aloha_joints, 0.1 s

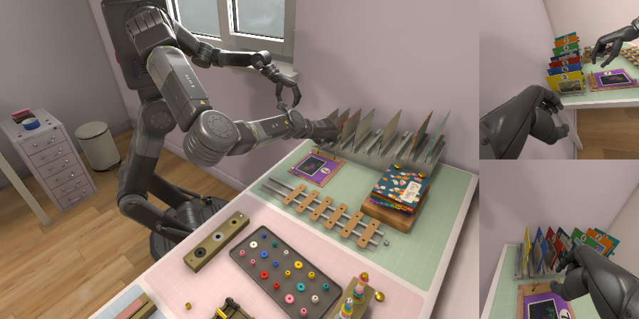R joints 16 60 -43 100 6 -21 75, 497 -310 101, 37 27 -89, 93 -6 37, 10, tips 15 29 124, 15 64 126, 6 43 74, -10 41 66, -21 40 59. L joints 41 21 -58 86 52 -44 16, 491 -41 116, -6 -37 -93, -80 58 -18, 31, tips 15 -24 124, 21 -70 125, 4 -69 125, -12 -70 122, -28 -72 109. Torso joints 394. Base. Camera 1 -998 644, 21 77 -60, 95 -31 -7
[0.716, 0.371, -1.009, 1.501, 0.909, -0.761, 0.278, 0.32, 0.015, -0.024, 0.124, 0.021, -0.070, 0.125, 0.004, -0.069, 0.125, -0.012, -0.070, 0.122, -0.028, -0.072, 0.109, 0.277, 1.044, -0.755, 1.737, 0.105, -0.366, 1.312, 0.10, 0.015, 0.029, 0.124, 0.015, 0.064, 0.126, 0.006, 0.043, 0.074, -0.010, 0.041, 0.066, -0.021, 0.040, 0.059, 0.394, 0.000, 0.000, 0.000]

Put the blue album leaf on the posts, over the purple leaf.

[0.716, 0.371, -1.009, 1.501, 0.909, -0.761, 0.278, 0.32, 0.015, -0.024, 0.124, 0.021, -0.070, 0.125, 0.004, -0.070, 0.125, -0.012, -0.070, 0.122, -0.028, -0.072, 0.109, 0.086, 0.939, -0.507, 1.784, 0.002, -0.423, 1.502, 0.10, 0.015, 0.030, 0.124, 0.015, 0.064, 0.126, 0.006, 0.044, 0.074, -0.010, 0.041, 0.066, -0.021, 0.040, 0.059, 0.394, 0.000, 0.000, 0.000]
